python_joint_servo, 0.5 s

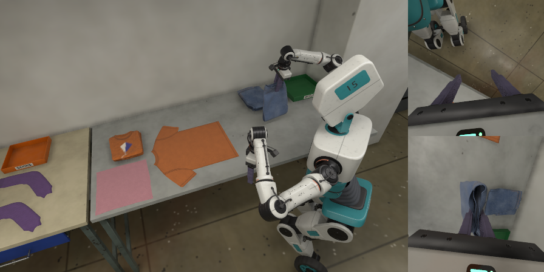R joints 140 42 -108 88 -69 106 -9, 467 -285 1072, 19 -16 -97, 75 -61 24, 18. L joints 116 69 -82 120 116 -112 58, 333 303 961, 0 0 -100, -2 100 0, 90. Torso joints 213. Base. Camera 51 1053 1936, 44 -59 -67, -84 -54 -8
right.servo_j([2.447, 0.733, -1.891, 1.535, -1.198, 1.856, -0.166])
right.gripper.move(0.018)
left.servo_j([2.020, 1.196, -1.427, 2.086, 2.016, -1.961, 1.010])
left.gripper.move(0.090)
torso.move(0.213)
base.move(0.000, 0.000, 0.000)

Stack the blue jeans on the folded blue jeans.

right.servo_j([2.450, 0.738, -1.890, 1.538, -1.198, 1.859, -0.166])
right.gripper.move(0.008)
left.servo_j([2.020, 1.187, -1.428, 2.086, 2.015, -1.965, 1.008])
base.move(0.000, 0.000, -0.002)
